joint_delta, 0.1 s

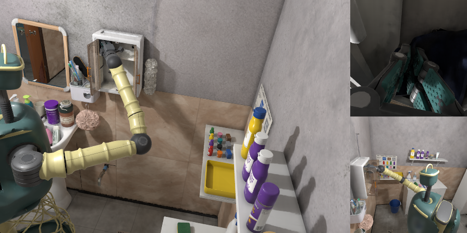R joints 89 12 127 101 74 28 109, 654 303 1515, 16 97 19, 3 19 -98, 7. Torso joints 625. Base. Camera 14 -1268 2110, 52 65 -55, 82 -57 11

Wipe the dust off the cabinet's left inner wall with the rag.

R489489498508376483592497 T504 B500500500
